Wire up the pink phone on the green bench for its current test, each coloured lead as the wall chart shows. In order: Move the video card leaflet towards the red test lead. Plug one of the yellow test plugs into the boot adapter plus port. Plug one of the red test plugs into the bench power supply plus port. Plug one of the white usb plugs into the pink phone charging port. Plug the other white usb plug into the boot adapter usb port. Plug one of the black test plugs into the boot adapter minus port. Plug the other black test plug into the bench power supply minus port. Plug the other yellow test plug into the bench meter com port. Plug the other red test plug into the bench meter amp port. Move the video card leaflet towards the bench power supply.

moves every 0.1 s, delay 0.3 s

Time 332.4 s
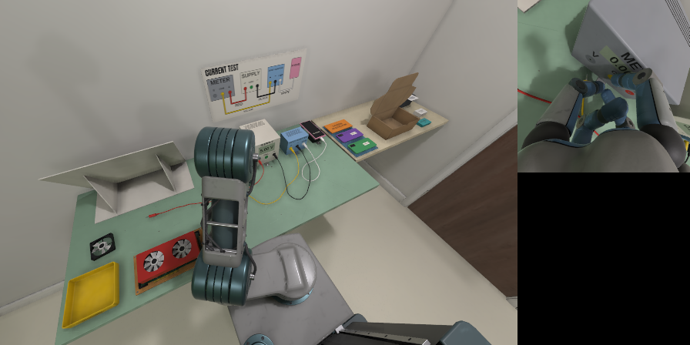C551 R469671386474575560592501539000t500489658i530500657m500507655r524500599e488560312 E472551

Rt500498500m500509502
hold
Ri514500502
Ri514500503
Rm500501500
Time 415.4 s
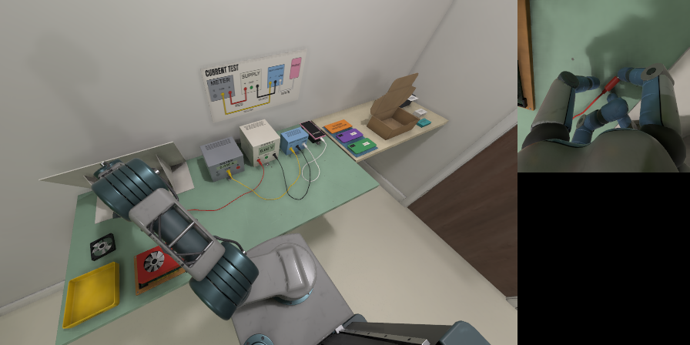C551 R399679341509600501493500600026t500477657i545500657m500522657r524500599e441575303 E472551

Rm500490497
Rm500490497
Rt500503499m500488495
Rt500504498m500487493
Rt500506497m500485491
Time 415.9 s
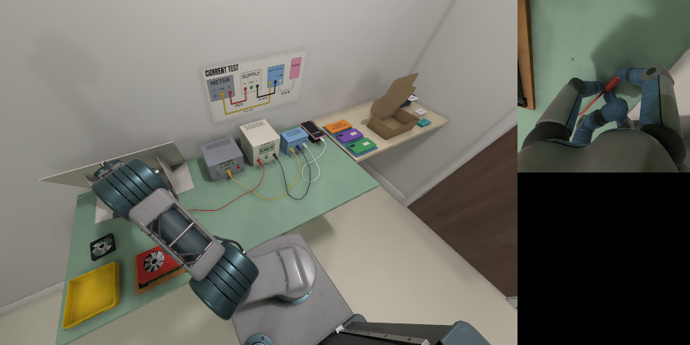C551 R399679341509600501493500600004t500489658i545500657m500512657r524500599e441575303 E472551

Rt500509495
Rt500511494m500485491
Rt500513493
R500499500
R500495500
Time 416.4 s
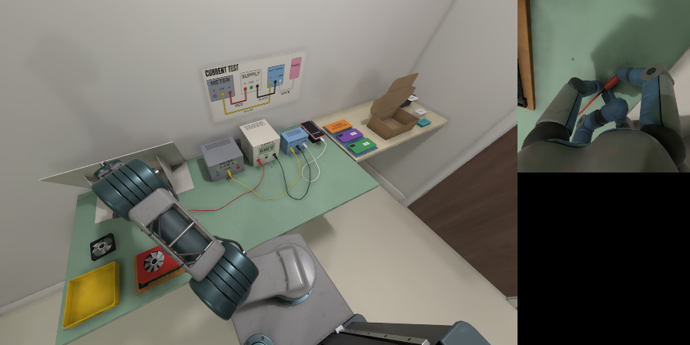C551 R399679341509600500493500600001t500488659i545500657m500508656r524500599e441575303 E472551

R500490500t500503499m500496498
R500488500t500505498m500494496
R501488500t500507497m500491495
R500488500t500509496m500488493
R500488500t500511494m500485491
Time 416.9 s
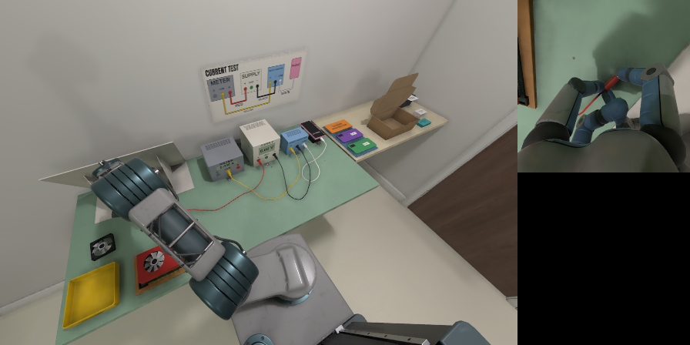C551 R399677341509600501493500600001t500488658i545500657m500509656r524500599e442574303 E472551

R500492500t500512493
hold
hold
hold
Rt500503499i492500501m500493497
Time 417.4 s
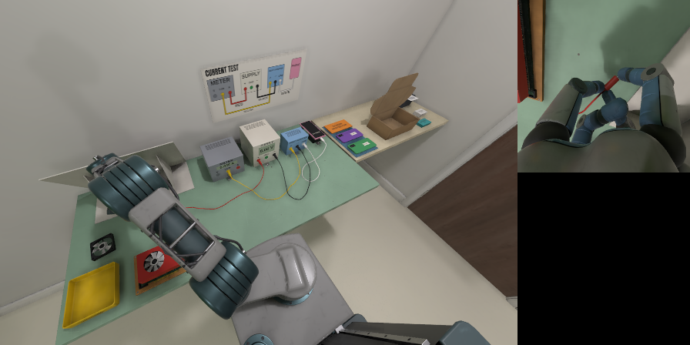C551 R399671341509600501493500600001t500489658i545500657m500509656r524500599e443572302 E472551

Rt500504499m500490495
Rt500506498i491500501m500487494
Rt500508496i490500500m500486492
Rt500511494i489500499m500485491
Rt500513492i488500498
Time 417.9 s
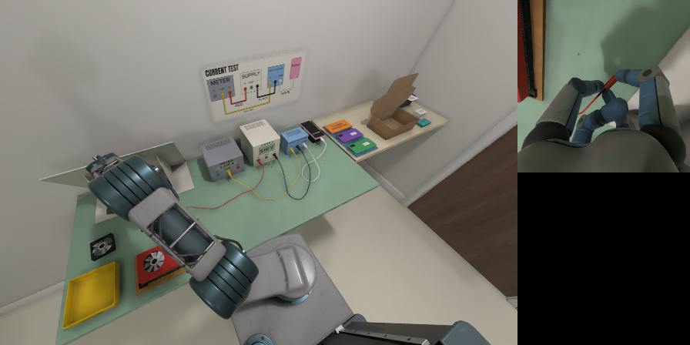C551 R399671341509600501493500600002t500488659i539500658m500508656r524500599e443572302 E472551

hold
hold
hold
hold
Rt500504499i508500500m500495496
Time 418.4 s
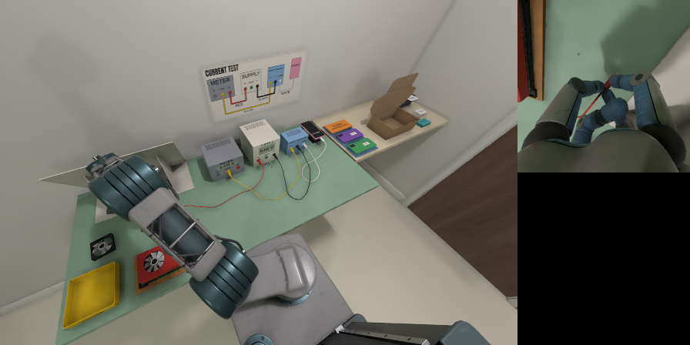C551 R399671341509600501493500600001t500488658i526500657m500508657r524500599e443572302 E472551

Rt500506498i507500499m500493495
Rt500508498i507500499m500492495
Rt500510496i503500500m500488493
Rt500511494i499500501m500486491
Rt500511492
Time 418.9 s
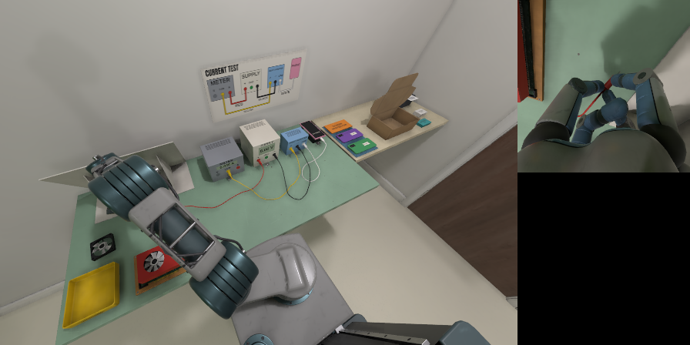C551 R399671341509600501493500600002t500488659i531500657m500509656r524500599e443572302 E472551

hold
hold
hold
R509498500500503502500
R519495499501507504500
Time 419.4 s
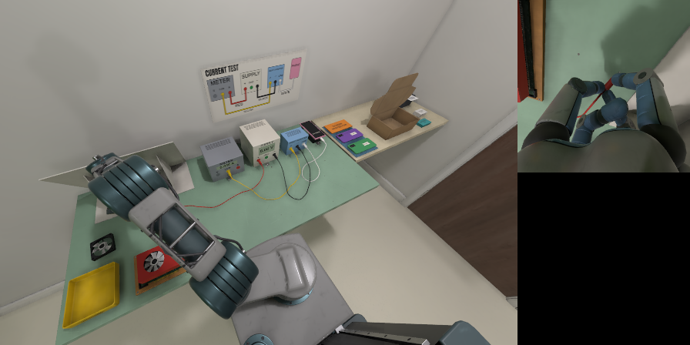C551 R399671341509600501493500600001t500489657i531500657m500509656r524500599e443572302 E472551

R530492498501510506500
R536490498501512507500
R540490499501514508500
R542489499501515509500
R544489500502515509500
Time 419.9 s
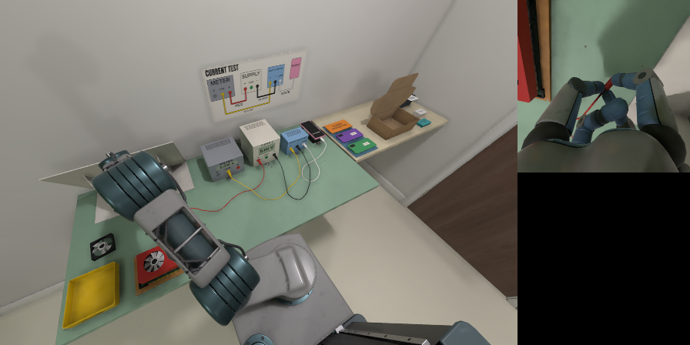C551 R408669341503600501504499600001t500489657i531500657m500509656r524500599e450567299 E472551

R544490502502515508500e535484480
R544492506502515508500e531489484
R543493508502515508500
R542494512503514507500
R541495514504513506500
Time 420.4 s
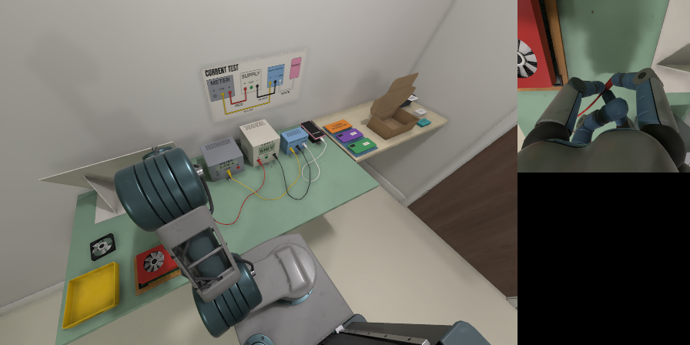C551 R430663341487599506532498595001t500489657i531500657m500509656r524500599e469555290 E472551

R540497516504513505500
R540497518504513505500
R539497519504512505500
R539497518504512506500
R539497518505513506500
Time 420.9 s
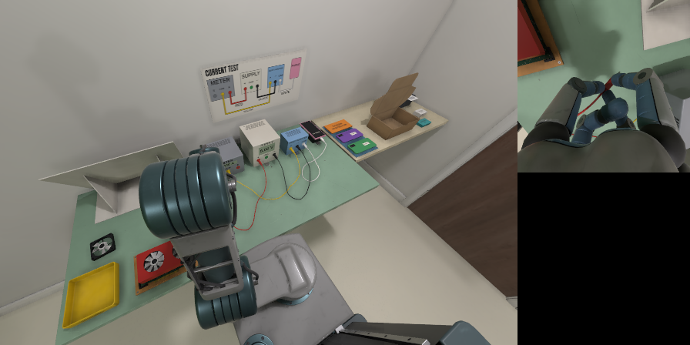C551 R452660349477596518555498583001t500489657i531500657m500509656r524500599e481551285 E472551

R539498519505513506500
R538500521504512505500e513503511
R537502525505512505500
R533507532506513505500
R527512537505512504500
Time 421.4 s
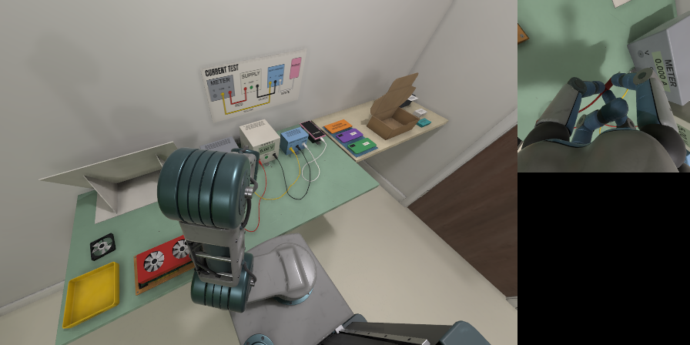C551 R473659359472591532573499568001t500489657i531500657m500509656r524500599e487550287 E472551

R517516536504509503500
R508518531504506502500
R499518523
R495516516
R495509509
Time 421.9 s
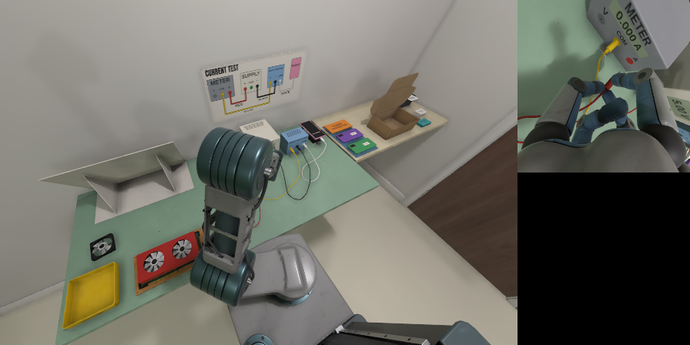C551 R487665377473586544585500552001t500489657i531500657m500509656r524500599e494554301 E472551

hold
hold
hold
R495499504499502500500
R491498509497504499500
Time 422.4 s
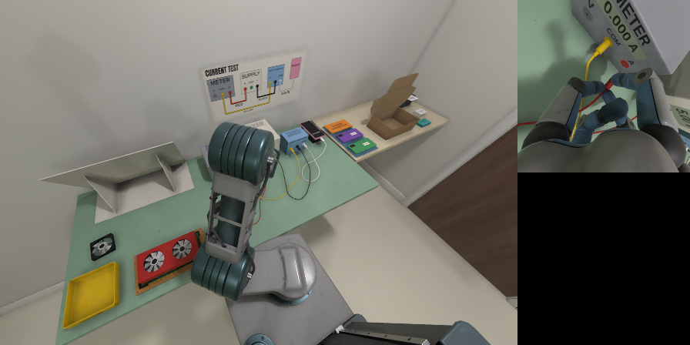C551 R486670383473585546586499551001t500489657i531500657m500509656r524500599e496558311 E472551

R491499510497504498500
R493500508498503499500
R497501505
R500503503
R501504503
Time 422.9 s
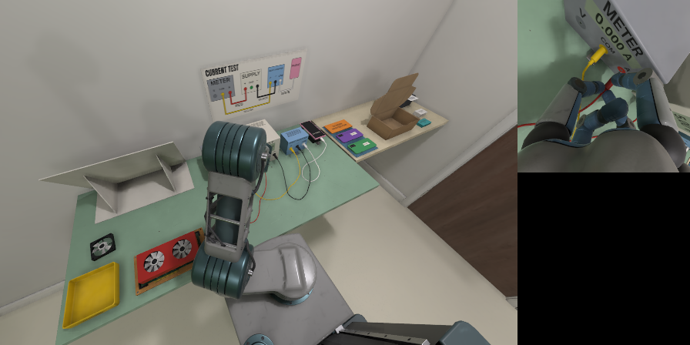C551 R483670386477587544588500547001t500489657i531500657m500509656r524500599e493558312 E472551

R501504503
R501503502
R500502502
hold
hold
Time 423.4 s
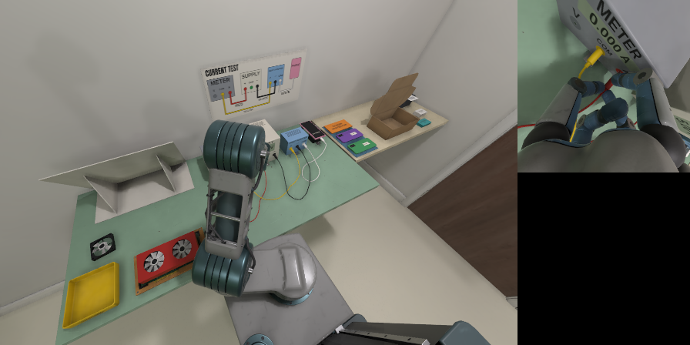C551 R483671388477587544589500546001t500489657i531500657m500509656r524500599e492559314 E472551

hold
R500500501501500501500
R499500502503500501500
R499500502504500501500
R499500503504500502500
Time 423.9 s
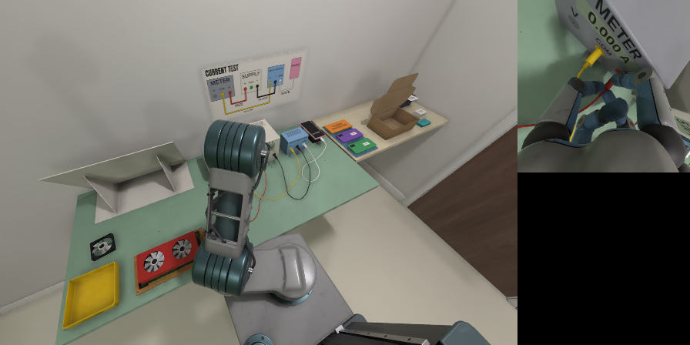C551 R482672388477587544589500546001t500489657i531500657m500509656r524500599e493560315 E472551

R499500503503500502500t500502500i499500500m500493498
R499500504503500502500t500503501m500492498
Rt500505500m500492498
Rt500508498m500490496
R499500502501500500500t500510495m500487493
